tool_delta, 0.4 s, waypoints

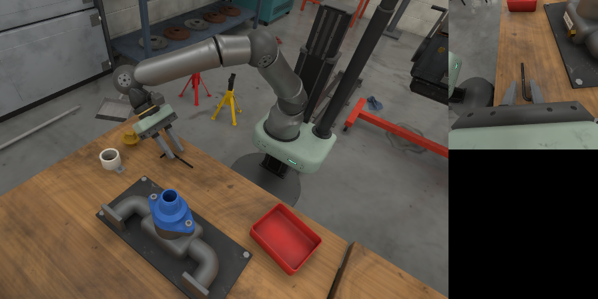R -79 562 507, 57 70 -42, -59 0 -80, 26. Base. Camera 583, 8 73 68, 99 -11 0

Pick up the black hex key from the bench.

R494500506500500500474 B500500500
